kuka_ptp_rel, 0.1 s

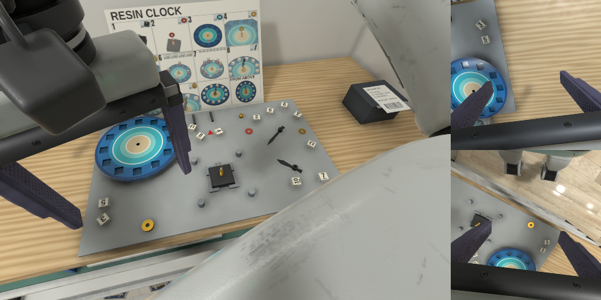R joints 111 16 -80 111 -65 97 -81, 304 -10 242, 0 0 -100, 0 100 0, 128. L joints 105 21 -101 63 -75 91 -159, 578 154 171, 0 0 -100, 33 94 0, 128. Torso joints 371. Base. Head -32 52. Camera 134 -40 483, 52 -33 -79, -53 -85 0

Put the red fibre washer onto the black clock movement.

R: PTP_REL {A1 -0.06, A2 2.34, A3 -1.00, A4 1.10, A5 -0.23, A6 -0.52, A7 4.44}
R: GRIP(88.0)
L: PTP_REL {A1 0.06, A2 -0.20, A3 -0.29, A4 0.05, A5 0.14, A6 -0.20, A7 6.13}
L: GRIP(88.0)
